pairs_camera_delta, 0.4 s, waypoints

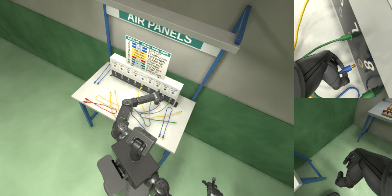R 402 573 1074, -37 -2 93, 85 40 34, 14, tips 14 21 90, 14 58 92, 5 37 62, -8 34 56, -18 33 50. L 146 37 1652, 74 27 62, 66 -14 -74, 4, tips 15 -27 91, 15 -48 93, 6 -38 53, -9 -36 46, -18 -35 42. Base. Camera 2212, 10 -58 -81

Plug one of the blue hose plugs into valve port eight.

R: rotation rx=+0.1 ry=-0.1 rz=+0.2 grip=+1 index index_x=+0 index_y=+1 index_z=+0 middle middle_x=+0 middle_y=+0 middle_z=+0 little little_x=+0 little_y=+0 little_z=-1 | L: position x=+6 y=-7 z=+4 grip=-4 thumb thumb_x=+1 thumb_y=-13 thumb_z=-7 index index_x=+3 index_y=+12 index_z=-8 middle middle_x=+0 middle_y=+0 middle_z=+0 ring ring_x=+0 ring_y=+0 ring_z=+0 little little_x=+0 little_y=+0 little_z=+0 | base forward=+0 left=+0 turn_left=+0.0
